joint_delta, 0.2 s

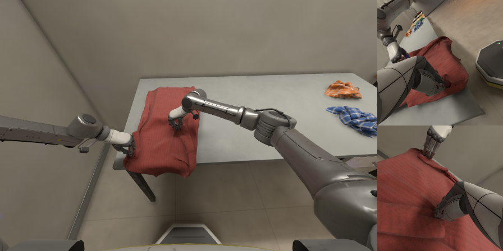R joints 62 21 -65 75 85 -55 -36, 658 69 823, 0 0 -100, 0 100 0, 0, tips 17 43 135, 22 52 135, 6 55 136, -11 51 131. L joints 74 76 -122 103 -20 22 71, 490 292 833, 0 0 -100, -13 99 0, 0, tips 18 -47 134, 23 -58 137, 6 -48 133, -11 -51 132. Torso joints 749. Base. Head 0 49. Camera 134 2 1445, 66 0 -75, 0 -100 0

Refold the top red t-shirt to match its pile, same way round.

R500500500500500500499500t504530487i498486493m500491496r500500500 L500500500499500501500500t502475489i498519492m499504498r500500500 B500500500 E500500
